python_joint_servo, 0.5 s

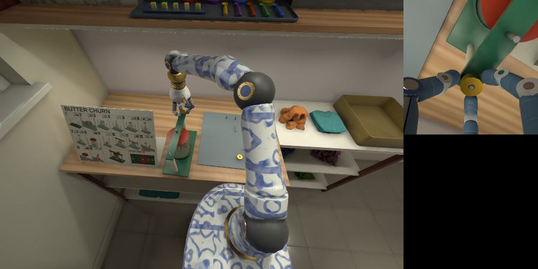R joints -5 47 48 71 -35 76 -37, 536 289 194, 0 0 -100, 2 100 0, 30, tips 0 -23 147, 20 12 147, -20 12 147. Torso joints 524. Base. Camera 13 156 738, 58 4 -81, 7 -100 0
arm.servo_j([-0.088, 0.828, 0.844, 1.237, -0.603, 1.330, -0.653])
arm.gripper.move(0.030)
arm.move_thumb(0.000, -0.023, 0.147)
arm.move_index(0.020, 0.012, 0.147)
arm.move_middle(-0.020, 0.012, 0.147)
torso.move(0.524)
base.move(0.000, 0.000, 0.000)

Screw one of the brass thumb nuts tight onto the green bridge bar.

arm.servo_j([-0.136, 0.787, 0.739, 1.246, -0.525, 1.298, -0.224])
arm.gripper.move(0.006)
arm.move_thumb(0.000, -0.001, 0.136)
arm.move_index(-0.006, -0.003, 0.131)
arm.move_middle(0.006, -0.005, 0.132)
